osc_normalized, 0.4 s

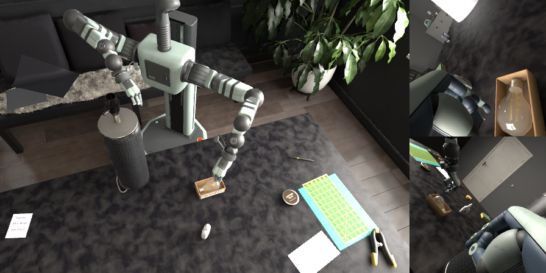R 389 71 275, 8 33 -94, 49 81 32, 0, tips 18 37 67, 14 41 105, 5 37 63, -8 34 56. L 479 493 108, 5 0 -100, -99 12 -4, 0, tips 18 -37 68, 15 -39 104, 5 -36 62, -9 -34 55. Camera 1054 625 1200, -56 -20 -81, -42 90 7

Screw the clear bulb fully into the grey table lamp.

[0.000, 0.000, 0.000, 0.000, 0.000, 0.000, 1.00, 0.000, 0.000, 0.000, 0.000, 0.000, 0.000, 0.000, 0.000, 0.000, 0.000, 0.000, 0.000, 0.004, -0.014, -0.002, -0.003, 0.003, -0.015, 1.00, 0.000, 0.001, 0.006, -0.001, -0.017, 0.005, 0.000, 0.000, 0.000, 0.000, 0.000, 0.000]
